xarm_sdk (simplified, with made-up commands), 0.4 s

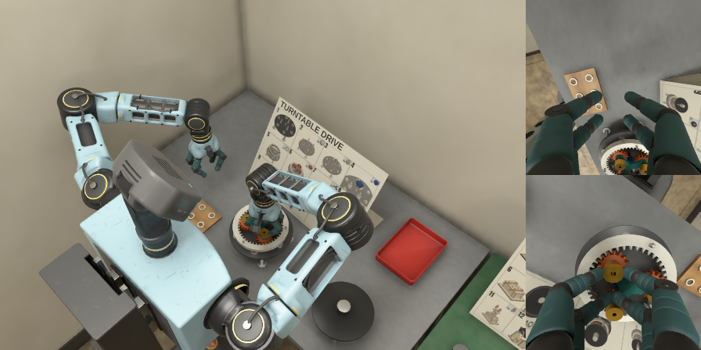R 375 40 107, 0 0 -100, -48 88 0, 19, tips 17 -18 130, 19 18 131, -19 5 126, -19 -5 126. L 393 299 150, 0 0 -100, 97 -26 0, 29, tips 18 22 131, 19 -23 131, -19 -22 131, -19 22 131. Base. Camera -137 -506 1310, 42 45 -79, 69 -72 -4
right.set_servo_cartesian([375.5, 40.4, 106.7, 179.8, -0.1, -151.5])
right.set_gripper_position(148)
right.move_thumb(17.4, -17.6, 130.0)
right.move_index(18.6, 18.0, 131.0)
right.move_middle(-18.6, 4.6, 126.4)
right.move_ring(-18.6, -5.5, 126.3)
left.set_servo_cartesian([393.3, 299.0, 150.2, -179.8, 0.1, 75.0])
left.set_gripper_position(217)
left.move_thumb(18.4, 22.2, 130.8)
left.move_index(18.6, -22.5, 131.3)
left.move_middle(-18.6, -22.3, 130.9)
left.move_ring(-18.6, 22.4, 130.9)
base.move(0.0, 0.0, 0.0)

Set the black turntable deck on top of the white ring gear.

right.set_servo_cartesian([375.5, 40.6, 107.0, 179.8, -0.1, -152.3])
right.set_gripper_position(211)
right.move_thumb(18.0, -21.8, 130.2)
right.move_index(18.6, 22.1, 131.1)
right.move_middle(-18.6, 8.6, 126.8)
right.move_ring(-18.6, -9.5, 126.7)
left.set_servo_cartesian([393.2, 299.1, 150.2, -179.8, 0.1, 75.0])
left.move_thumb(18.3, 22.3, 130.8)
left.move_index(18.6, -22.6, 131.3)
left.move_middle(-18.6, -21.5, 130.7)
left.move_ring(-18.6, 21.7, 130.6)
base.move(0.0, 0.1, 0.0)
